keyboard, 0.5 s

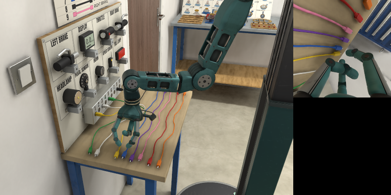R -84 642 773, -18 76 -62, -22 -65 -73, 30, tips 0 29 106, 18 10 152, -17 10 152. Base. Camera 1511, 0 50 87, 100 0 0

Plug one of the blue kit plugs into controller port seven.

> d2 f7 q1
